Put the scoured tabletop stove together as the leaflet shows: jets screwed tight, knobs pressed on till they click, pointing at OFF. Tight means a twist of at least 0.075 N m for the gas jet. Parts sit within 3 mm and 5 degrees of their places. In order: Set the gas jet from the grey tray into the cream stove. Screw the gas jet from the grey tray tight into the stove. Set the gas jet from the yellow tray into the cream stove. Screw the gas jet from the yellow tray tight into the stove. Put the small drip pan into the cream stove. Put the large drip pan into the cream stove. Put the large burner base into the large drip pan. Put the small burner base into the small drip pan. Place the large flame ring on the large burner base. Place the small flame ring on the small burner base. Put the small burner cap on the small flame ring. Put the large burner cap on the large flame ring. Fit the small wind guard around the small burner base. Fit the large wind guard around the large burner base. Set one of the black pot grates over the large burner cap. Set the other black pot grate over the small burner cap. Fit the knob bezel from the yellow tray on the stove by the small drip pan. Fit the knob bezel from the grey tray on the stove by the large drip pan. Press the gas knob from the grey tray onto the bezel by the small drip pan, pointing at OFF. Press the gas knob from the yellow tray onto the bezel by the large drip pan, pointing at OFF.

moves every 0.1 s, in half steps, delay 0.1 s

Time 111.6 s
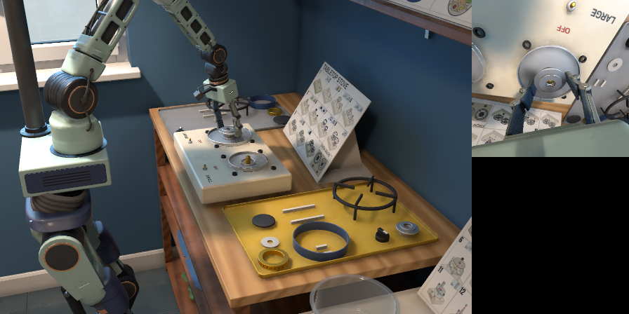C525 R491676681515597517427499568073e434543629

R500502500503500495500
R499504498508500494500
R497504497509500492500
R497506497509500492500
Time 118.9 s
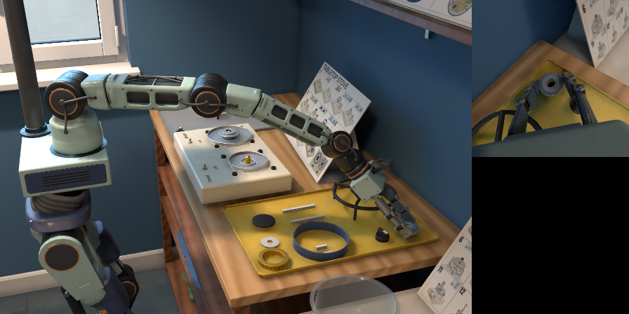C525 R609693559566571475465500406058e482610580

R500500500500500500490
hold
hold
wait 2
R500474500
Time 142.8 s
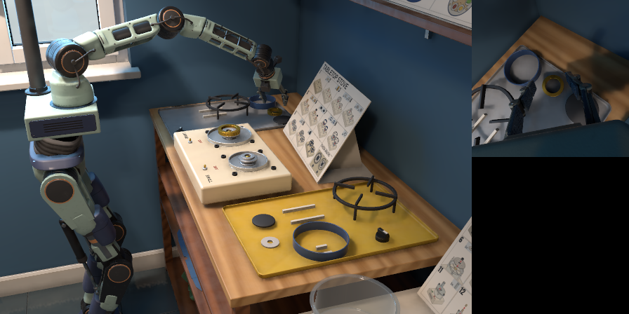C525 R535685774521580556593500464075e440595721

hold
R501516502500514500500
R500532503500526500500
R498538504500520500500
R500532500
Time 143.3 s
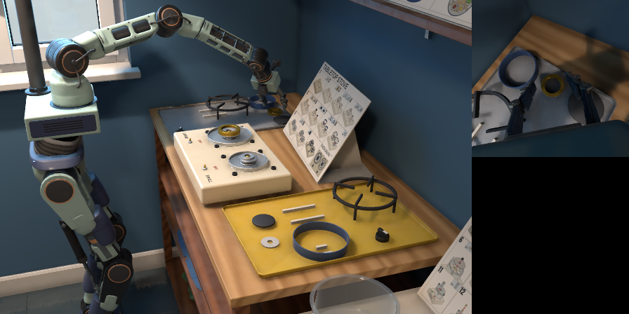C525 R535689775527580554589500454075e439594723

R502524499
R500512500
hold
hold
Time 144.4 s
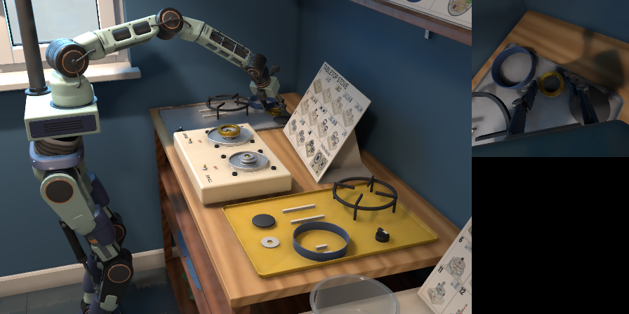C525 R535694775528580553588500453060e439597724

R500500500500500500490
R500500500500500500490
R500500500500500500490
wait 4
R498476491
R495452478500498500500
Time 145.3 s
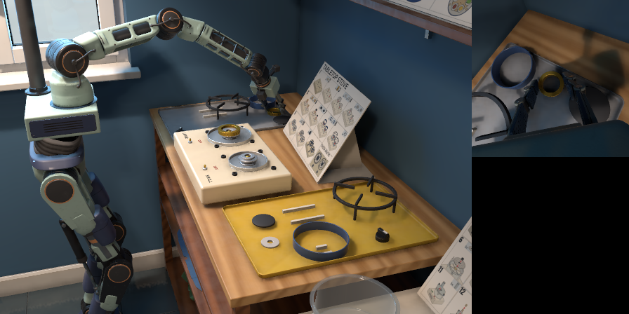C525 R535694775528580553588500453059e439597724

R490446446500494500500e494446487
R484460413500490500500
R481470400500488500500
R478474397500488503500
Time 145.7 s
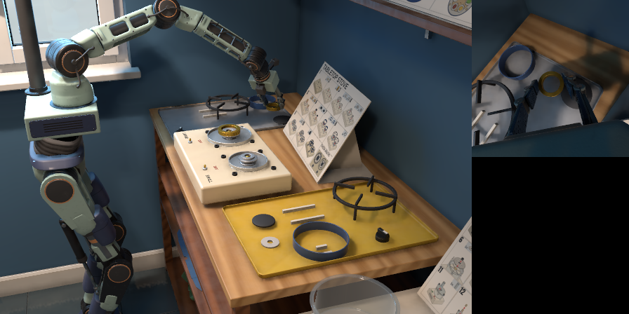C525 R533684763527580554590499456059e438585720

R478478397500488503500
R480478395498488501500
R479478394498488501500e507472458
R477476392501488502500e506478459
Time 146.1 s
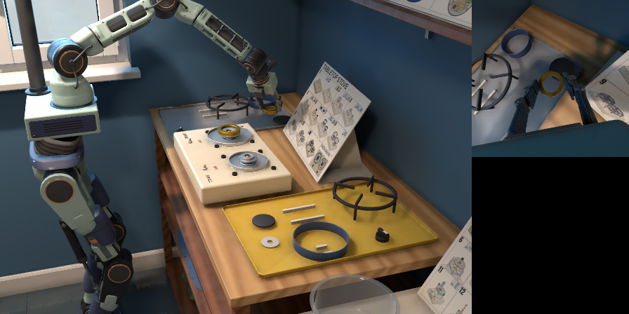C525 R528679741522580556593500464059e439575710

R479478394501488502500e508480452
R479478394498488501500
R477478395498488501500
R478480397498490501500
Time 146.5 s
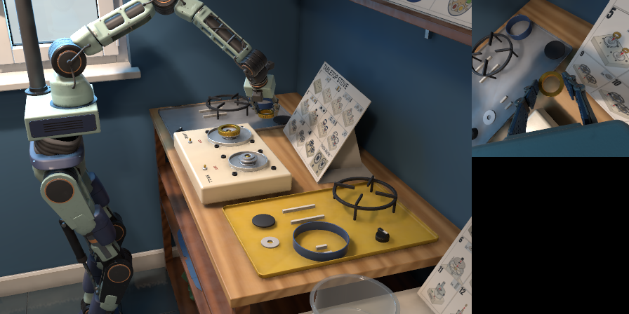C525 R523674718517580558596500472059e441570700

R480478395501490502500
R479478394501488502500
R479480394500488500500e510504448
R478482397500488500500e510508451
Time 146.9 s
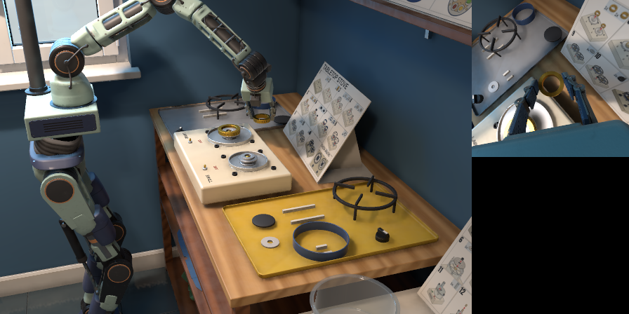C525 R519669695512580559598500480059e443568688

R478486397498488501500
R479490391498490501500
R477492395501490502500
R478494397500488500500
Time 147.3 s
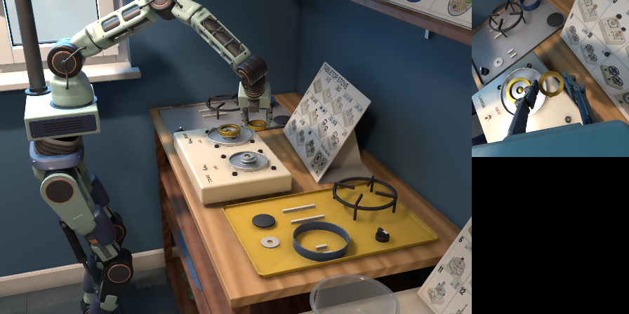C525 R514666671507580560599500488059e445570676

R478498397500488500500
R479500394500490500500e507536433
R480502398500490500500e506540434
R480502408500490500500e501538435
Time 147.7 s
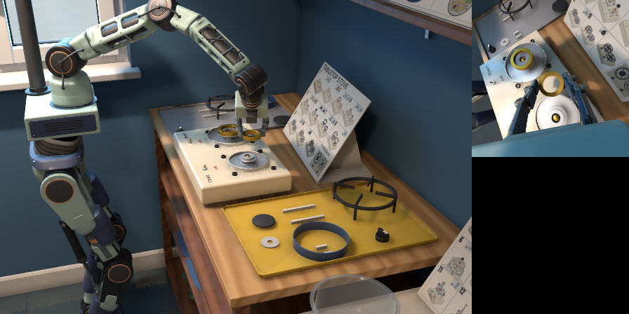C525 R509665648502580560600500497059e447576661

R485508427500492500500e500536446
R490512449
R497514477500498500500
R498512494
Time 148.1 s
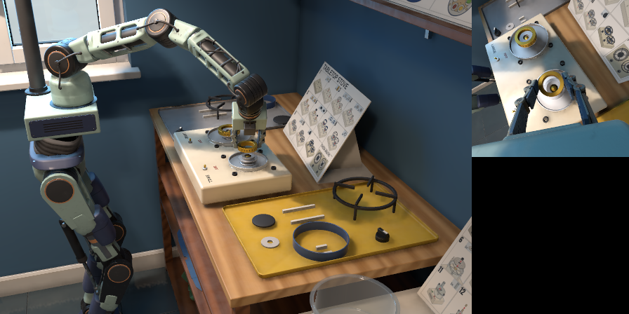C525 R505666632498580560600500503059e447584648

hold
hold
hold
hold
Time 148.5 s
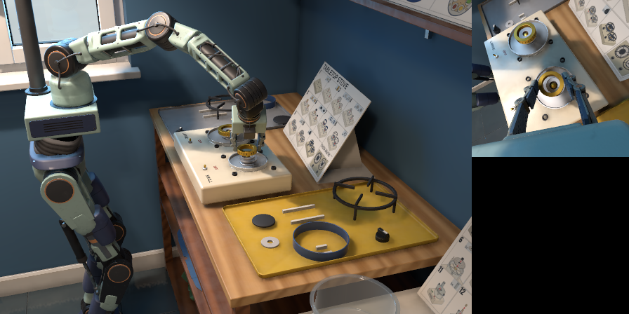C525 R505668631498580560600500503059e447585648

hold
R502506506486500498500
R505512509473500499500
R503510510479500499500
R501508502490500500500
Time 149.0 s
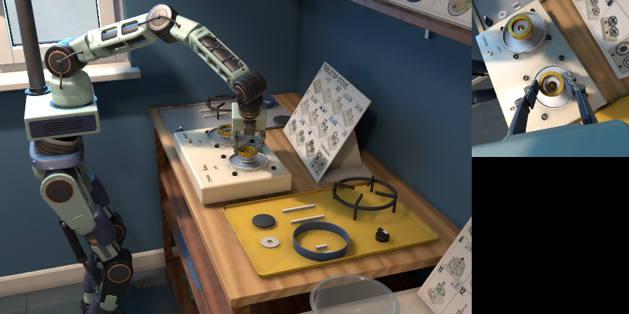C525 R506670633499586551600500503059e448581654

R501506494497500500500
R501502492
R501502494504500499500
R499504496508500501500
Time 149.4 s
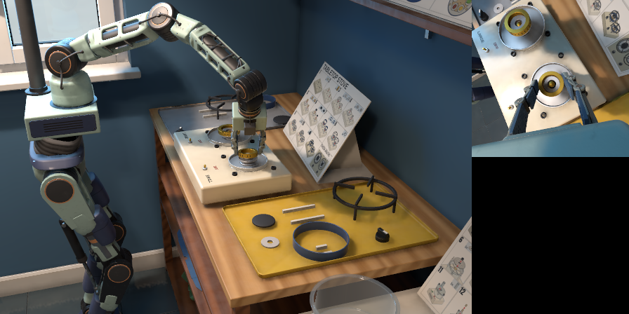C525 R506671632499587549600500503059e448580656

R500506497511500501500
R502504499513500500500
R500506500514500499500
R500504500513500500500
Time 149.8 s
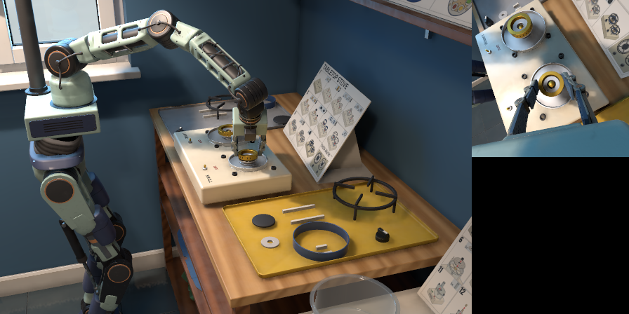C525 R506672631498583556600500503059e448585651

R500502500508500501500
hold
hold
R498500501
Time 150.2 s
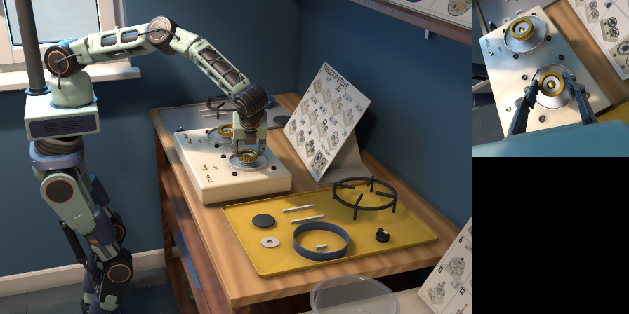C525 R506673631498580560600500503059e448588647

hold
hold
R500500500500500500513
hold
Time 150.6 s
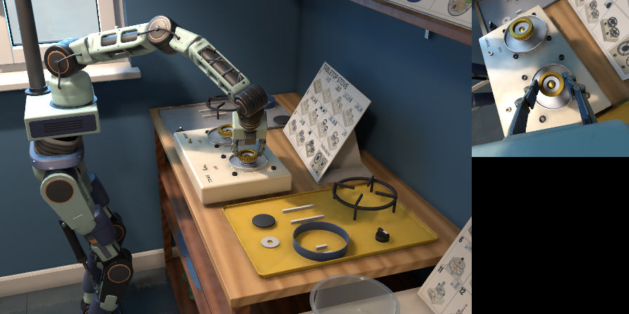C525 R506673631498580560600500503059e448588647

hold
hold
hold
hold
R501478492
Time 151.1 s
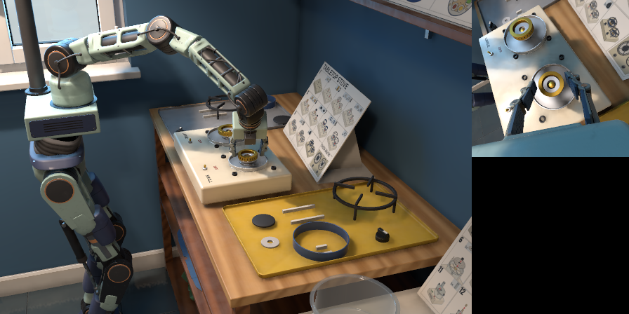C525 R506673631498580560600500503072e448588647

R504458479497496500507
R509472447479478496500
R512502419462460494500
R515522401457452491500
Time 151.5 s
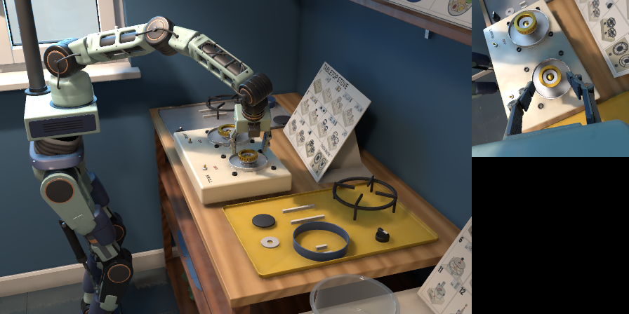C525 R507667623493586551599499514079e447588644

R515528398459452487500
R515530398461452483500
R517532397460448479500
R518532398464454478500e507488525
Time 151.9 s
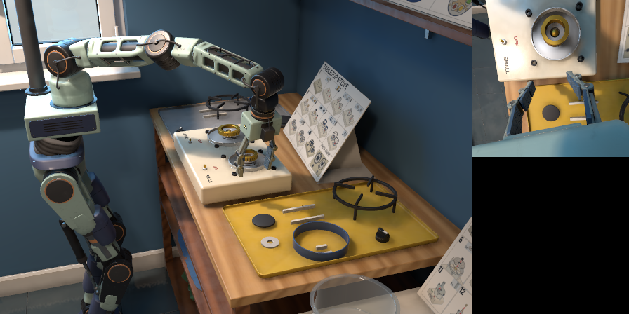C525 R510673601490598519587499549079e447597640

R519530400468458477500e505492519
R517532404471460474500
R515532413473462473500
R511528437481472479500
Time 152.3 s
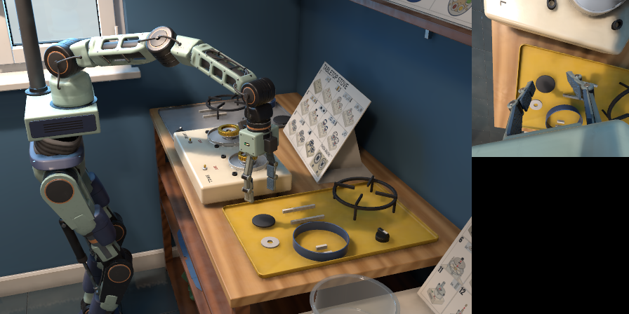C525 R514680580506600496567499575079e448595642

R507524461488484489500
R503522482
R502514496
R500506500
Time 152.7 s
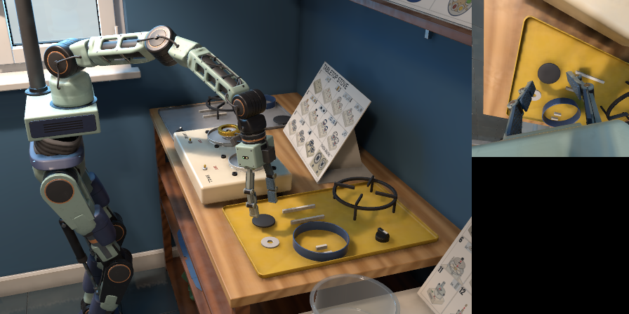C525 R515685573514599491558500581079e447594642

hold
hold
hold
hold
R500518497
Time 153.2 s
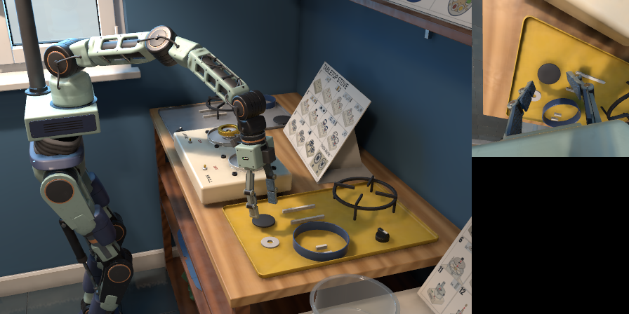C525 R515685573514599490558500581079e447594642

R500536497
R499540498
R499530498
R499518498
